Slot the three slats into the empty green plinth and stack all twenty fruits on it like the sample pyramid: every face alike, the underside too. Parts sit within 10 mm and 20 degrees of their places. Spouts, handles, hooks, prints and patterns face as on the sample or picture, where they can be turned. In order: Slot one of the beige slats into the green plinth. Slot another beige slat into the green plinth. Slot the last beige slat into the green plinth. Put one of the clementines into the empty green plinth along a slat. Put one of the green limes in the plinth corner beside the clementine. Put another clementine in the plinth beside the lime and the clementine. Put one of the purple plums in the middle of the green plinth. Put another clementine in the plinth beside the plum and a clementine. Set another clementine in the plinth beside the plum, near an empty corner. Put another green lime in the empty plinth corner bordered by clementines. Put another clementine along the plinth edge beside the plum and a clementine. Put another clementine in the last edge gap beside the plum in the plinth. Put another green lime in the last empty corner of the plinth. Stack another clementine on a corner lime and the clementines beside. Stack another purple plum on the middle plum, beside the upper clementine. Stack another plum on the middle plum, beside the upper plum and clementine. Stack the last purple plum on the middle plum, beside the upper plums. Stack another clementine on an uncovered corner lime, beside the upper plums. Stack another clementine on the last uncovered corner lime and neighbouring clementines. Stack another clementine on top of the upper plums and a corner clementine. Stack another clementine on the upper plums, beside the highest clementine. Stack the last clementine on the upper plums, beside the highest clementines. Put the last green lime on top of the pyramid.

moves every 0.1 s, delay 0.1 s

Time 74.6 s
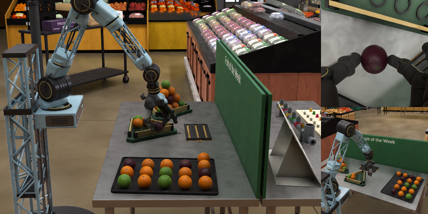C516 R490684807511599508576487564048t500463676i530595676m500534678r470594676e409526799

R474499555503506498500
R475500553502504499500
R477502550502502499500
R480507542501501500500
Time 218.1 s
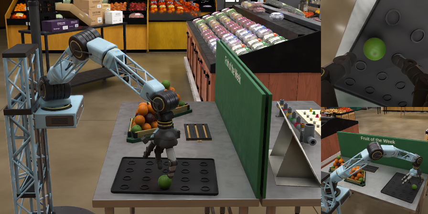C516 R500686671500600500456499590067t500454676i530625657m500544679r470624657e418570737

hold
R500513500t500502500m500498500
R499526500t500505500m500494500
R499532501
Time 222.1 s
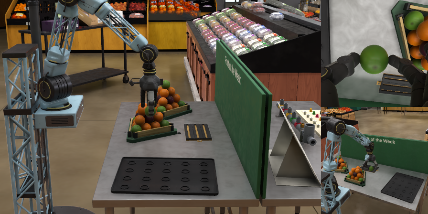C516 R483658796500600499490501600051t500461676i530598675m500535678r470594676e391519808

R491487558501505500500
R491487558501505500500
R491488557501504500500
R492490553
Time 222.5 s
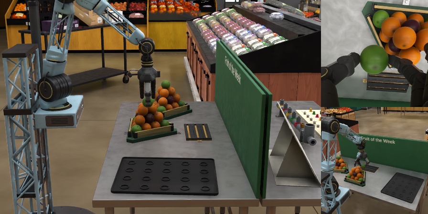C516 R480654816500600499496501600051t500461676i530598675m500535678r470594676e387517815

R492494549
R493500541
R495507532
R498514519
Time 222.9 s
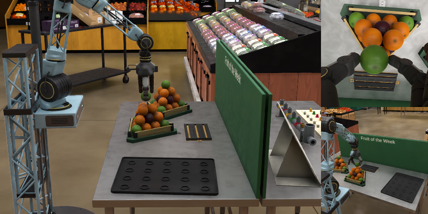C516 R477652835500600499498501600051t500461676i530598675m500535678r470594676e384516820

R499518508
R500516501
R500511499
R500505499500500500500
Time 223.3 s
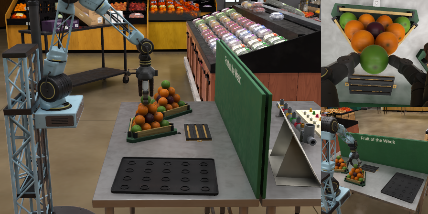C516 R477659838500600500498500600051t500461676i530598675m500535678r470594676e388517819

hold
hold
hold
R500499500t500503499m500495499
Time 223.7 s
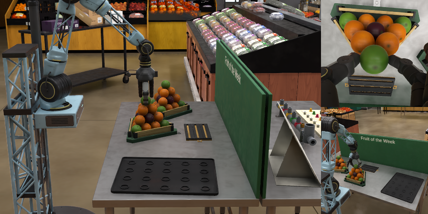C516 R477660838500600500498500600051t500461676i530598675m500536678r470594676e390517819

R500498500t500501500m500499500
Rt500499500m500501500
Rt500499500
R500496500t500499500m500501500
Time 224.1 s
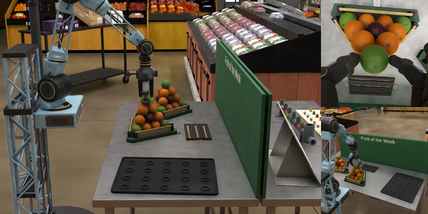C516 R477659838500600500498500600054t500460676i530598675m500537678r470594676e389517819

R500491500t500498500i500502499m500501500r500502499
R499481500t500495500i500505497m500505500r500506498
R499473499t500492500i500515491m500508500r500517491
R501466494t500489500i500519487m500511500r500518490
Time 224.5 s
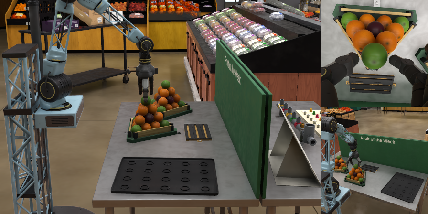C516 R477652838500600500498500600062t500456676i530603672m500541678r470601673e384516821

R504465485i500516489m500509500r500516490
R507471470i500513490r500513491
R510479457r500511492
R511487448i500505496r500508494
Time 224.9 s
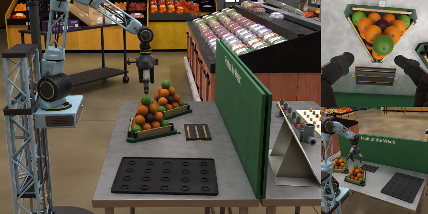C516 R479641828500600500497500600078t500448676i530622660m500550678r470620661e378515822

R511491446i500503498r500504496
R511493448
R511494451r500501499
R509495457i500501499r500503497
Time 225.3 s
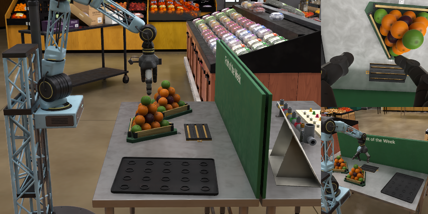C516 R483638809499600500498500600079t500448676i530624658m500550678r470620661e380515819

R507496464r500503497
R506496472r500505496
R505497478
R503498484r500505496
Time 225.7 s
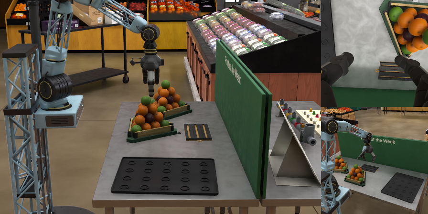C516 R485636795499600500498500600079t500448676i530623658m500550678r470621661e383516815

R502498490r500504496
Rr500502498
R500500499
hold
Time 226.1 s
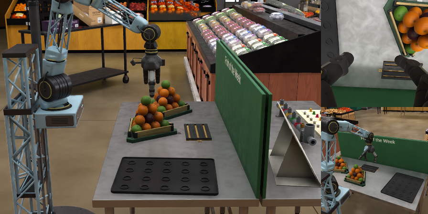C516 R486635792499600500498500600079t500448676i530623658m500550678r470625657e384516813

hold
hold
hold
hold
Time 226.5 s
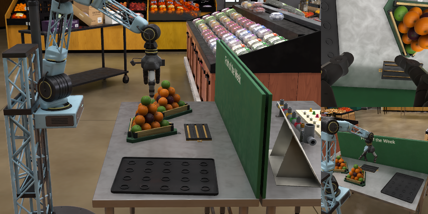C516 R486635792499600500498500600079t500448676i530623658m500550678r470625657e384516813

hold
hold
hold
hold
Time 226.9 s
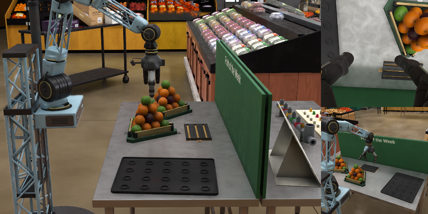C516 R486635792499600500498500600079t500448676i530623658m500550678r470625657e384516813

done
